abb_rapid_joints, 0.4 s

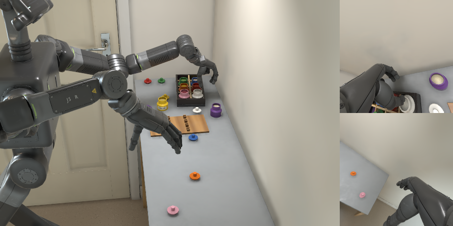R joints 3 119 14 124 98 -58 44, 383 -327 338, 0 0 -100, 100 0 0, 96, tips 15 -12 123, 21 106 124, 4 106 125, -13 107 122, -28 104 102. L joints 53 31 -18 61 19 -75 24, 642 441 106, 0 1 -100, -90 -45 0, 46, tips 15 -16 124, 24 -77 126, 7 -77 125, -10 -40 66, -21 -39 60. Torso joints 345. Base. Camera 360 -1267 1030, 6 84 -53, 100 -7 -1
T_ROB_R: MoveAbsJ [3.4,118.7,14.4,124.3,98.4,-58.4,44.1], vmax, fine, tool0;
T_ROB_R: g_MoveTo 96.0;
T_ROB_R: Set_thumb [14.9,-12.0,123.1];
T_ROB_R: Set_index [21.1,105.6,124.2];
T_ROB_R: Set_middle [3.9,106.3,125.3];
T_ROB_R: Set_ring [-12.5,106.7,121.6];
T_ROB_R: Set_little [-28.2,104.3,102.2];
T_ROB_L: MoveAbsJ [53.1,31.1,-17.7,60.8,19.2,-74.9,24.3], vmax, fine, tool0;
T_ROB_L: g_MoveTo 45.7;
T_ROB_L: Set_thumb [15.2,-16.3,124.3];
T_ROB_L: Set_index [24.2,-77.0,125.6];
T_ROB_L: Set_middle [6.6,-77.0,125.3];
T_ROB_L: Set_ring [-9.6,-40.0,65.8];
T_ROB_L: Set_little [-21.5,-39.4,59.9];
Set_torso [345.4];
Set_base [0.0,0.0,0.0];

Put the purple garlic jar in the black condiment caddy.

T_ROB_L: MoveAbsJ [55.6,21.8,-22.0,59.0,12.6,-76.4,31.6], vmax, fine, tool0;
T_ROB_L: g_MoveTo 46.2;
T_ROB_L: Set_thumb [15.4,-15.8,124.3];
T_ROB_L: Set_index [24.2,-77.1,125.6];
T_ROB_L: Set_middle [6.6,-77.1,125.2];
T_ROB_L: Set_ring [-9.7,-39.9,65.4];
T_ROB_L: Set_little [-21.3,-39.7,59.1];
Set_base [0.0,-0.1,0.0];
